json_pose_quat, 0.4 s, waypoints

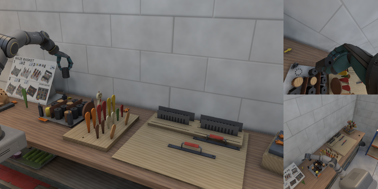R 632 63 275, 0 -1 -100, 85 -53 1, 34, tips 13 15 104, 18 61 106, 3 61 105. Base. Camera -414 -922 657, 84 38 -38, 42 -91 1
{"arm": {"position": [0.632, 0.063, 0.275], "rotation": [0.006, 0.874, 0.485, -0.004], "gripper": 0.034, "thumb": [0.013, 0.015, 0.104], "index": [0.018, 0.061, 0.106], "middle": [0.003, 0.061, 0.105]}, "base": [0.000, 0.000, 0.000]}

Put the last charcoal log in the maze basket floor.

{"arm": {"position": [0.632, 0.062, 0.275], "rotation": [0.005, 0.875, 0.485, -0.003], "gripper": 0.019, "thumb": [0.014, 0.027, 0.102], "index": [0.018, 0.052, 0.104], "middle": [0.003, 0.057, 0.104]}, "base": [0.000, 0.039, 0.000]}
